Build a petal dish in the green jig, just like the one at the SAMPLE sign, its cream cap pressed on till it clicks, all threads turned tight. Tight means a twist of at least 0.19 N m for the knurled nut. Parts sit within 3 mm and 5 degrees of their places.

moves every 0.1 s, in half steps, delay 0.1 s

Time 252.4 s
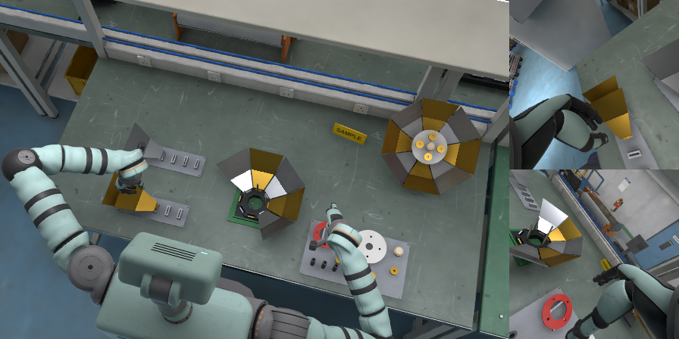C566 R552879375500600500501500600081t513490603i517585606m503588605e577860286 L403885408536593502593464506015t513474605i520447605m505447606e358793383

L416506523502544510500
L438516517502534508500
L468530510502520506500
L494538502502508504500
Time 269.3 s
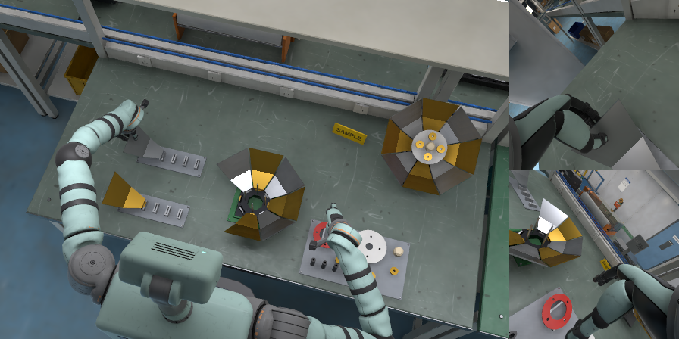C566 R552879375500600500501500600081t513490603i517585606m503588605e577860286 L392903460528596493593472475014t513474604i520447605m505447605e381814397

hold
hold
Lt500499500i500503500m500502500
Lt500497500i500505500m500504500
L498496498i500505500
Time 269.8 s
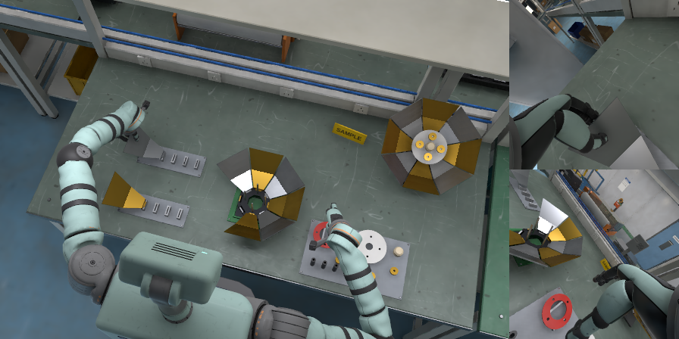C566 R552879375500600500501500600081t513490603i517585606m503588605e577860286 L393904460528596493593472475013t513474604i520448605m505448605e381815397

Lt500497501i500506500m500504501
Lt500497500i500506500m500504500
Lt500496500i500506500m500505500
Lt500495500m500506500
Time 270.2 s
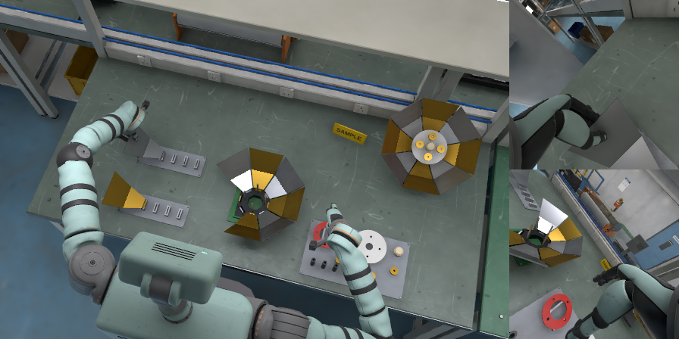C566 R552879375500600500501500600081t513490603i517585606m503588605e577860286 L392904460528596493593472475004t513471605i521455606m505453605e381815397

Lt499500500i499501499
L500498498t500496498i498505498m500500499
Lt501491497i498507498m500501498
Lt502487496m500501498
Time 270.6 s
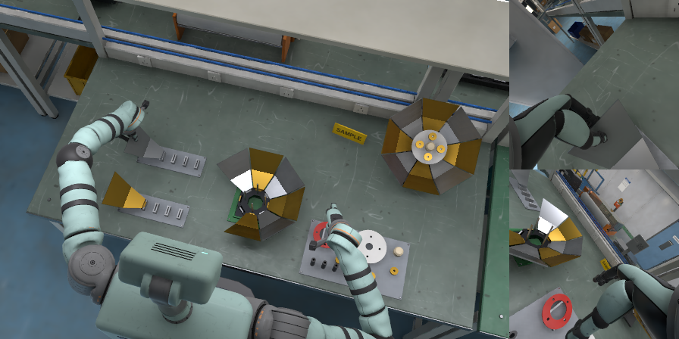C566 R552879375500600500501500600081t513490603i517585606m503588605e577860286 L392904460528596493593471475003t512472605i520456606m505457605e381815397

hold
Lt502489496
Li498505498
hold
L500498498500500500500
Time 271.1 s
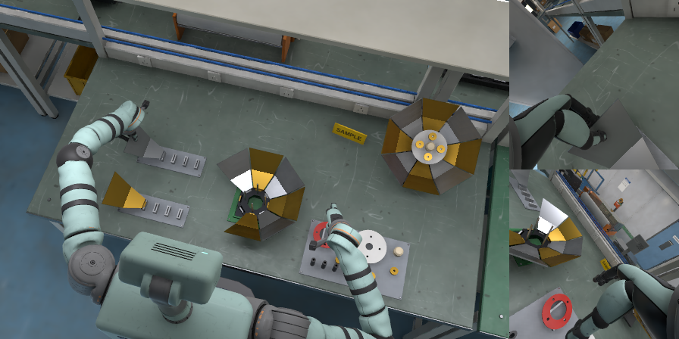C566 R552879375500600500501500600081t513490603i517585606m503588605e577860286 L392904460528596493593471475001t513470604i521456606m505457604e381815397

L498496498500500496500
L498494498498500492500
L496492498496500484500
L494490500494500476500
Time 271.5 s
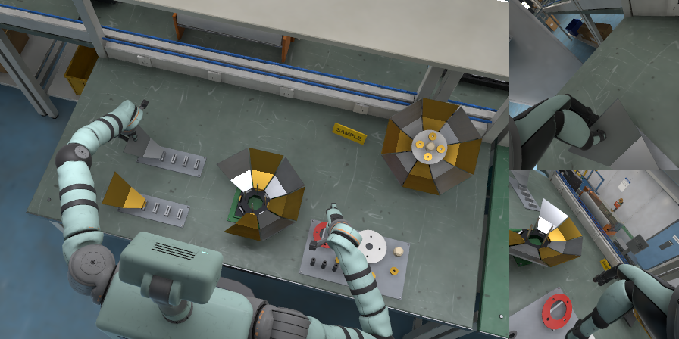C566 R552879375500600500501500600081t513490603i517585606m503588605e577860286 L393904460531595492592468476000t513470604i520457606m505456604e380815397

L492490500494500470500m500503498
L494488500494500468500
L494486498494500468500
L500482492494500470500
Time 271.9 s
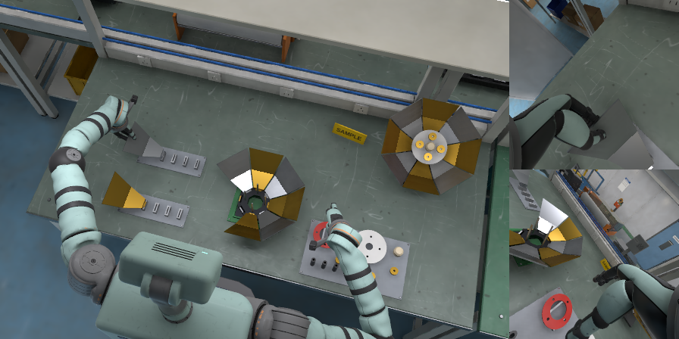C566 R552879375500600500501500600081t513490603i517585606m503588605e577860286 L392902461550586487583448478000t513469604i520457606m505456604e375817395

L512468482494498478500
L524452472496494484500
L535436460498492492500
L545424451498490498500
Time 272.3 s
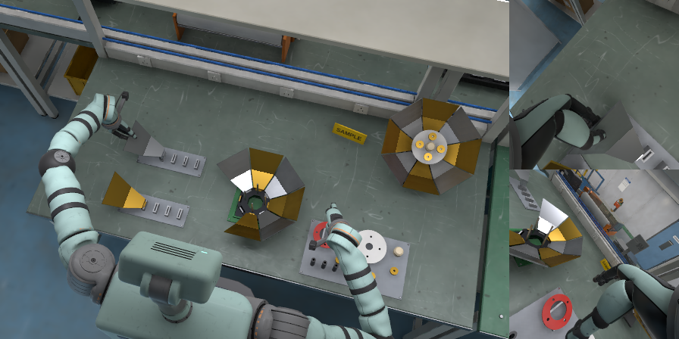C566 R552879375500600500501500600081t513490603i517585606m503588605e577860286 L395895457565575485573434482000t513469604i520457606m506457604e368815393

L551422445500490498500
L555428443500488500500
L559440439498484500500
L565454433498482500500t500492498i499503499
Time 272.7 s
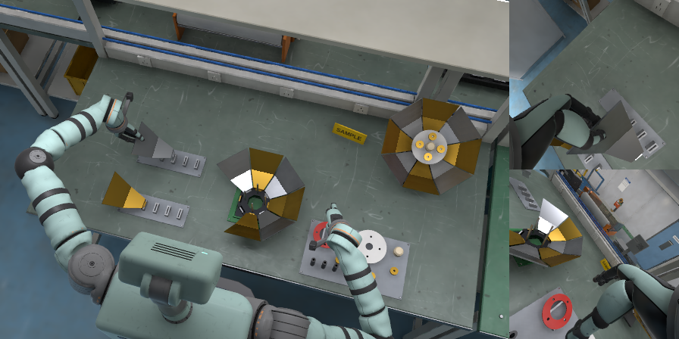C566 R552879375500600500501500600081t513490603i517585606m503588605e577860286 L406879446566574491573433488000t513469604i520457606m506457604e361801387

L569470427498478500500e502470494
L575484423498476502500
L579492421498474502500
L579496419498472500500
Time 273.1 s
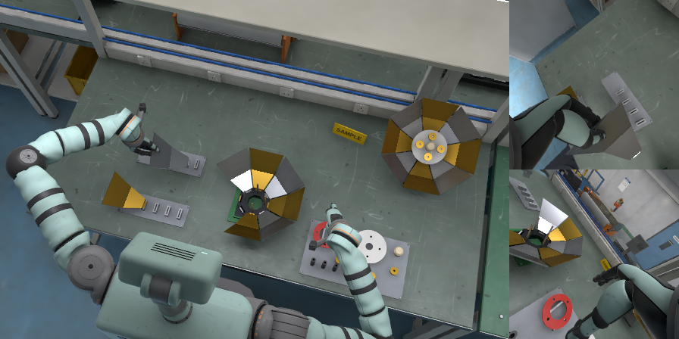C566 R552879375500600500501500600081t513490603i517585606m503588605e577860286 L422873431566575502575434501000t513469604i520457606m506457604e360794385

L581496417498472500500
L579498417498472500500
L579498419498472500500
L579496419498474500500
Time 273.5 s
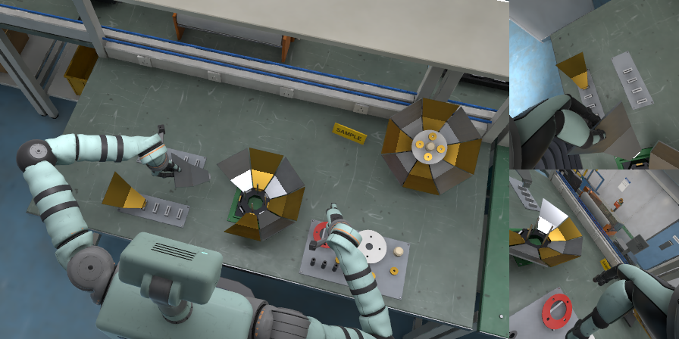C566 R552879375500600500501500600081t513490603i517585606m503588605e577860286 L439873414564575516573434518000t513469604i520457606m506457604e367793389

L579498421498474500500e578500531
L575502425498474500500
L561514437498478500500
L547528453500484500500
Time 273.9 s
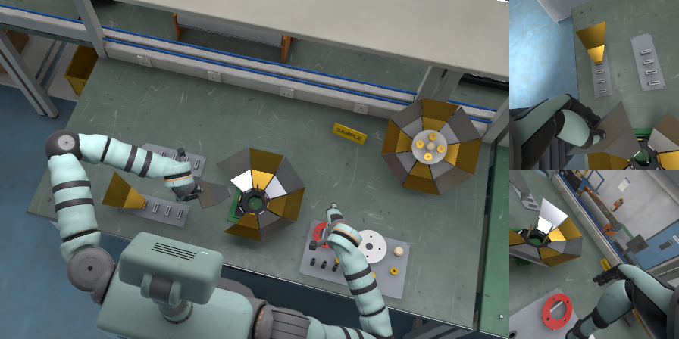C566 R552879375500600500501500600081t513490603i517585606m503588605e577860286 L457873397559576528568435533000t513469604i520457606m506457604e384793396

L528546476500490500500
L512560492
L504562500
L502558502
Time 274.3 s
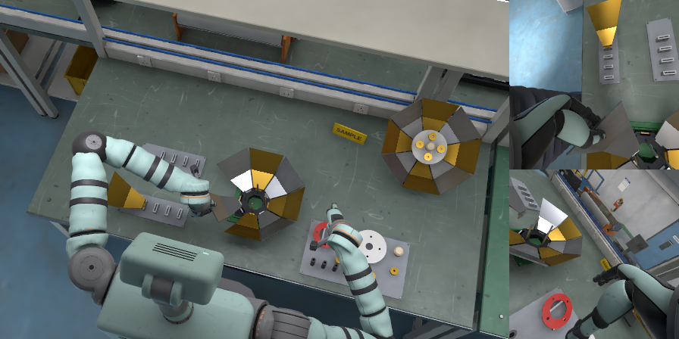C566 R553879375500600500501500600081t513490603i517585606m503588605e577860286 L465883391555576533566435539000t513469604i520457606m506457604e395802400

L502542500
L500524500
L498510498
hold
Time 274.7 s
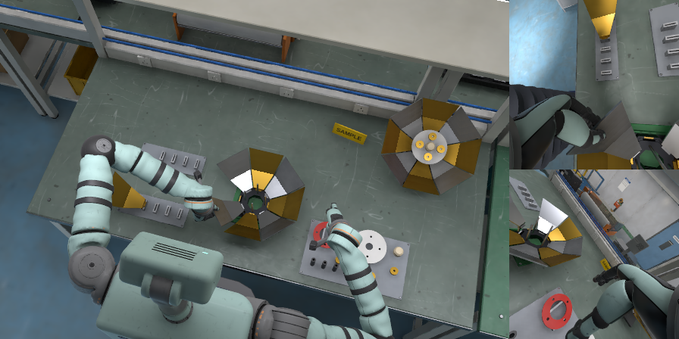C566 R552879375500600500501500600081t513490603i517585606m503588605e577860286 L466894392556576533566435539000t513469604i520457606m506457604e398809400

hold
hold
L498502500502498498500
L500508500502496496500
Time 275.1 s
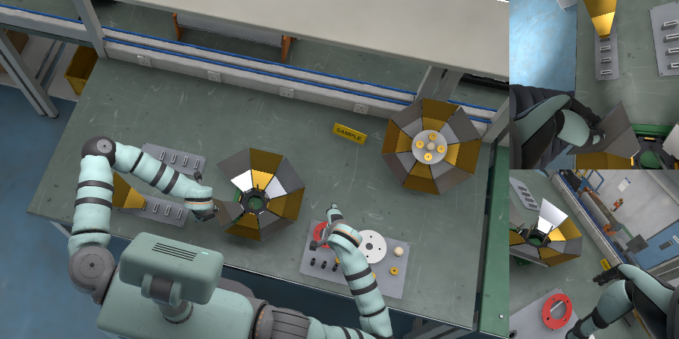C566 R553879375500600500501500600081t513490603i517585606m503588605e577860286 L466894392556576533566435539000t513469604i520457606m506457604e398809400

L500508498504494494500
L498508498504496494500
L498506498502498496500
L498504500
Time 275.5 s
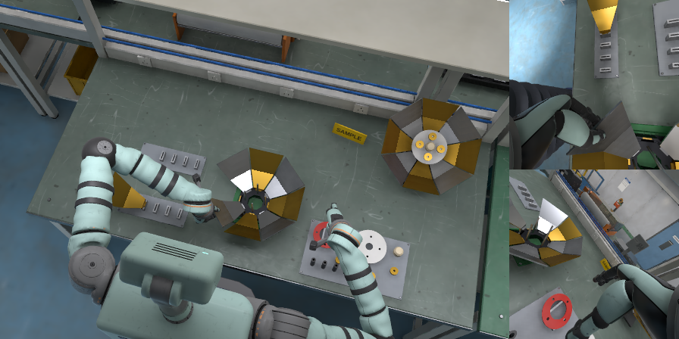C566 R553879375500600500501500600081t513490603i517585606m503588605e577860286 L466896392557573536562432539000t513469604i520457606m506457604e397812400

L498504498
L496504498
L494504498
L494502498
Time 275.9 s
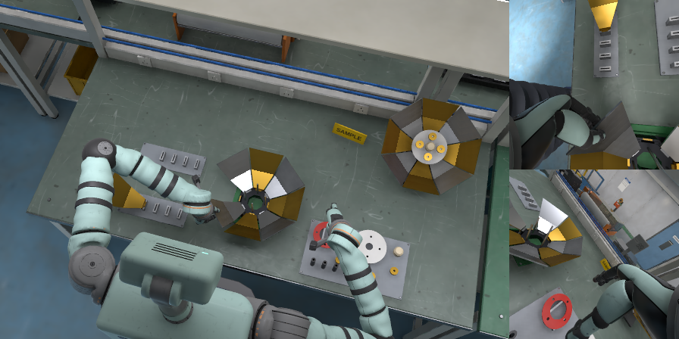C566 R553879375500600500501500600081t513490603i517585606m503588605e577860286 L466898392558573537562432539000t513469604i520457606m506457604e397813400

L496502496
L496504496
L500504498
L502502502
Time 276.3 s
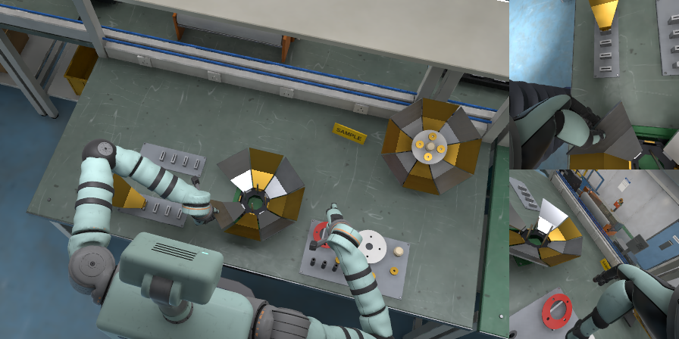C566 R552879375500600500501500600081t513490603i517585606m503588605e577860286 L465899391558573537562432539000t513469604i520457606m506457604e397814400

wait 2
L498498498
hold
L498498498
L498502498
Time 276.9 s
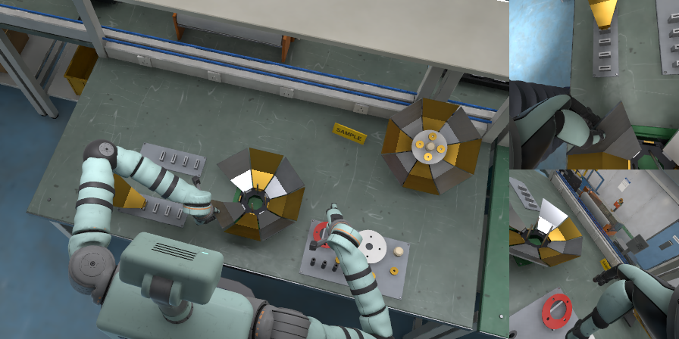C566 R553879375500600500501500600081t513490603i517585606m503588605e577860286 L466900392558573537561432539000t513469604i520457606m506457604e397815400

L500506498
L500508498500500502500
L498508498
hold
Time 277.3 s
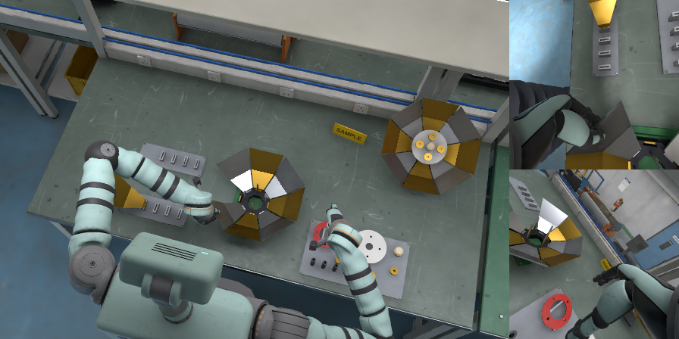C566 R552879375500600500501500600081t513490603i517585606m503588605e577860286 L466902392557573537562432539000t513469604i520457606m506457604e398816400

hold
hold
L498498500t500496499i500502499m500502499
Lt500501500i500501500m500501500
L498498498i500499500m500499500
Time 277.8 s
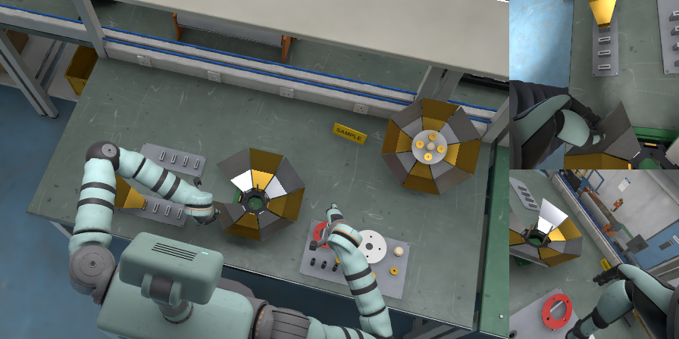C566 R552879375500600500501500600081t513490603i517585606m503588605e577860286 L466903392557574537562432539000t513469604i520457606m506457604e399817400

Lt500501500i500498500m500498500
Lt500502500i500497500m500497500
Lt500502500i501494501m500496500
Lt500506500i500490499m500493501
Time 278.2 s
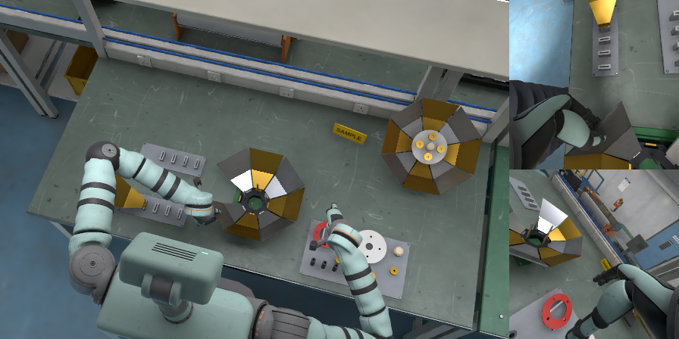C566 R553879375500600500501500600081t513490603i517585606m503588605e577860286 L466903392557574537562432539003t512472604i519457606m506454604e399817400

Li500486500m500493501
Lt500502500i500493499
Li500496500m500497501
hold
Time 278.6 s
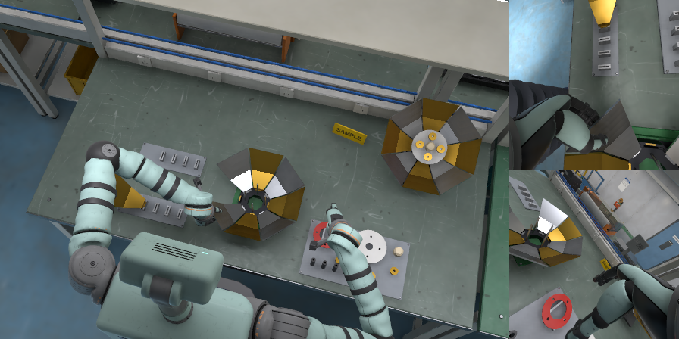C566 R553879375500600500501500600081t513490603i517585606m503588605e577860286 L466903392557574537562432539016t512475604i520446606m506447605e399817400

hold
L496494498
L492488494
L484480490
L478472484
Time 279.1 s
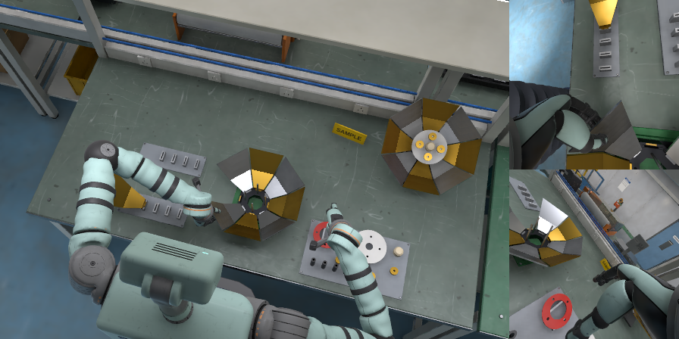C566 R553879375500600500501500600081t513490603i517585606m503588605e577860286 L465901391557574537562432539016t512475604i519446606m506446605e398816400

L478472484
L484478490
L490486494
hold
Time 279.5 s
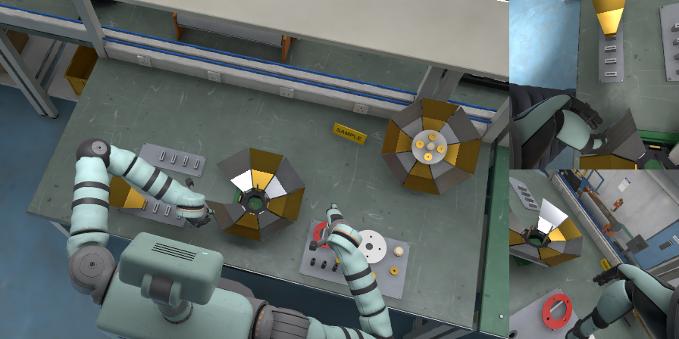C566 R552879375500600500501500600081t513490603i517585606m503588605e577860286 L461896389557573537562432539016t512475604i519446606m506446605e394812400

hold
hold
hold
L490480500t500499500
L478462504498504502500
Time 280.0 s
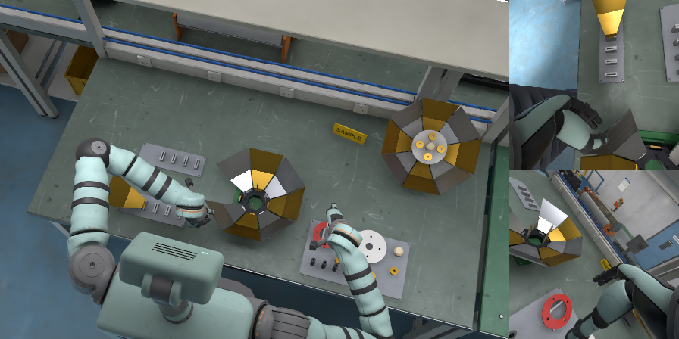C566 R553879375500600500501500600081t513490603i517585606m503588605e577860286 L461895389557574537562432539016t512475604i519446606m506446605e394812400

L458454513496510504500
L438454519496514506500e444442483
L418470525494520510500
L402488531492526514500
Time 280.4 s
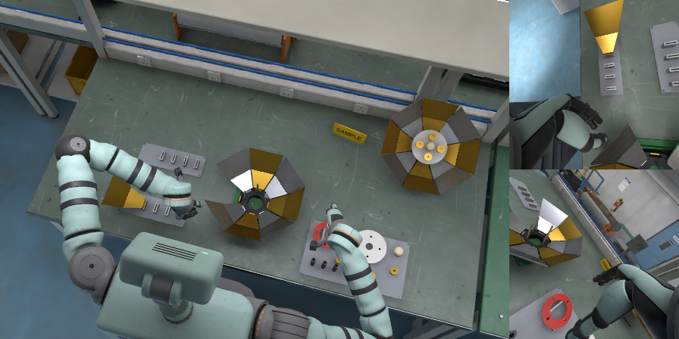C566 R553879375500600500501500600081t513490603i517585606m503588605e577860286 L450886392557577530568436535015t512474604i519446606m506446605e384802398

L396494533494528516500
L396496533496530516500
L398496533496530516500
L398494533496528518500
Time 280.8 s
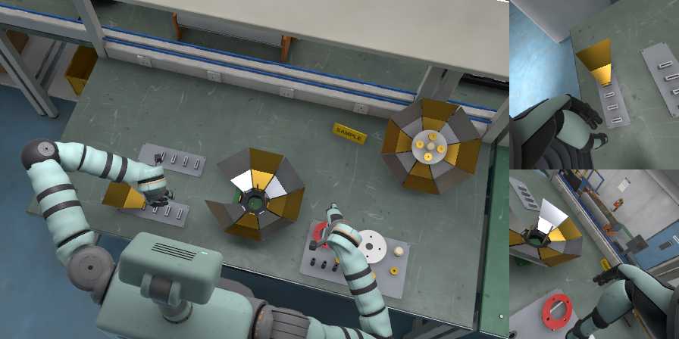C566 R552879375500600500501500600081t513490603i517585606m503588605e577860286 L427886399553584514581445521015t512474604i519446606m506446605e368794390

L396496533498528518500
L398496531498528518500
L398496533500530518500
L398496533500530518500e460498465
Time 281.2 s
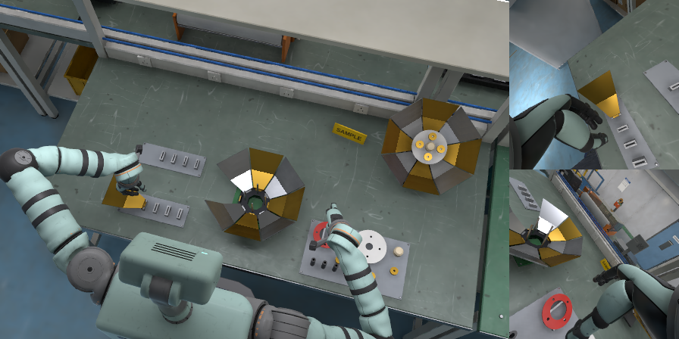C566 R552879375500600500501500600081t513490603i517585606m503588605e577860286 L405885406544590501590456503015t512474604i519446606m506446605e357790382

L398496531500528518500e453510461
L400498529502528518500
L416506525504524516500e474510474
L438516519504518512500e482518486
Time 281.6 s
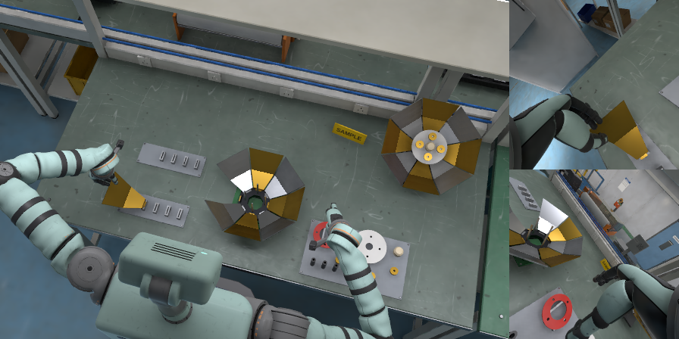C566 R552879375500600500501500600081t513490603i517585606m503588605e577860286 L383885413533594494593467483015t512474604i519446606m506446605e347791373

L468528510502512508500e496520504
L492536502e510516518
L504532498
L504518498
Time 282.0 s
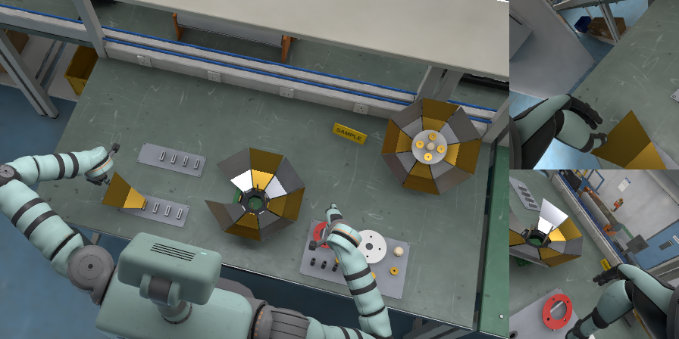C566 R552879375500600500501500600081t513490603i517585606m503588605e577860286 L377892415528596492593471476015t512474604i519446606m506446605e346795373

L502506498
L500500496
hold
hold
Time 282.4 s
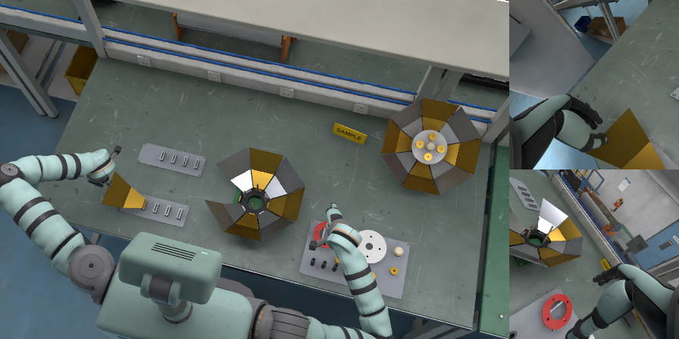C566 R552879375500600500501500600081t513490603i517585606m503588605e577860286 L377894415528596493593471476015t512474604i519446606m506446605e347796375

L506516498
L512534496502502500500
L512536496
L510528496
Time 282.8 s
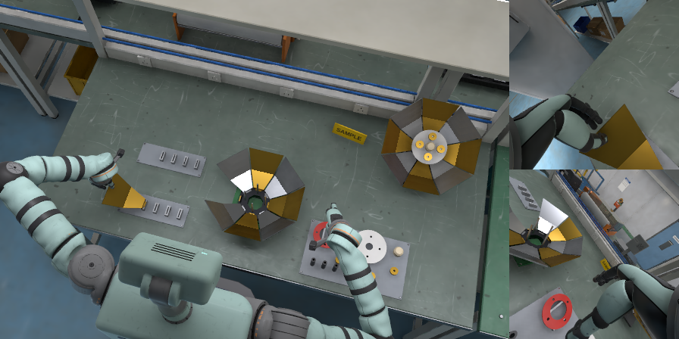C566 R552879375500600500501500600081t513490603i517585606m503588605e577860287 L379900415528596493593471475015t512474604i519446606m506446605e349798377

L506518496
L504512496
hold
hold
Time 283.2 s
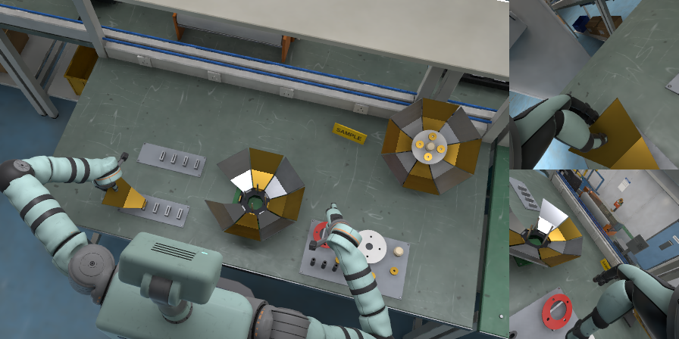C566 R552879375500600500501500600081t513490603i517585606m503588605e577860286 L380904414528596493593472475015t512474604i519446606m506446605e351801380

Lt500497500i501504500m500503500
Lt500495500i501506500m500505500
Li500507500m500505500
Lt500495500i500507499m500505500
Lt500495500i500507499m500505500
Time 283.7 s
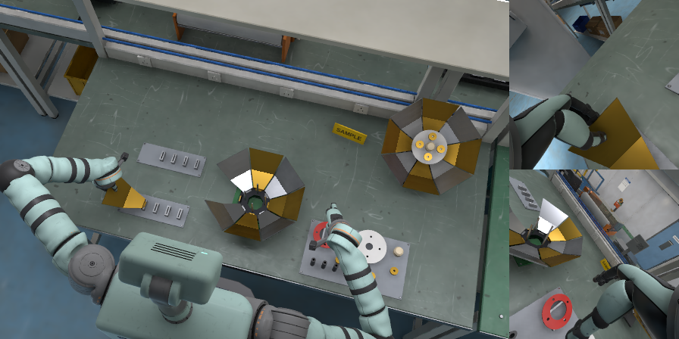C566 R552879375500600500501500600081t513490603i517585606m503588605e577860286 L380904415528596493593471475007t513471605i520451606m506450605e351801380

Lt500495500m500505500
Lt500499500i499501500m500502500
Lt501494498i498503499m499501499
Lt501490496i498505498m499503498
Lt501489496
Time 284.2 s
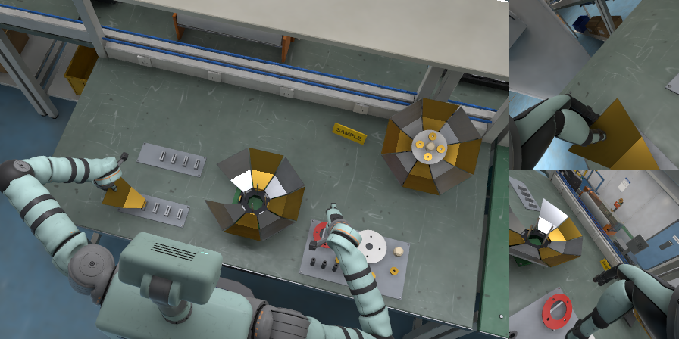C566 R552879375500600500501500600081t513490603i517585606m503588605e577860286 L380904414528596493593471475002t512469605i520454606m506455606e351801379

Lt501489496i499507497m500505498
hold
Lm500504498
Li498506498
hold
L500498498500500500500
L498496498500500496500
L498496498498500492500
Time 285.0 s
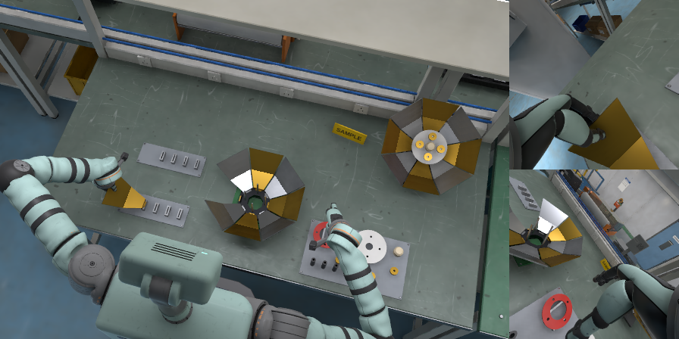C566 R552879375500600500501500600081t513490603i517585606m503588605e577860286 L380904414529596493592471475000t513468604i520455606m506455605e351801380

L496494498496500484500
L494490500494500476500
L494490500492500472500
L494488500492500470500
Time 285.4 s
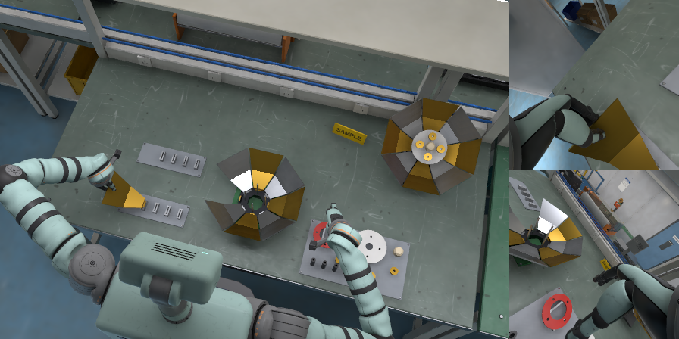C566 R552879375500600500501500600081t513490603i517585606m503588605e577860286 L380903414542590489587457477000t512468604i520456605m506455605e347801376

L496486500494500470500
L500484500494500470500
L510470500496500476500
L524454502498500484500
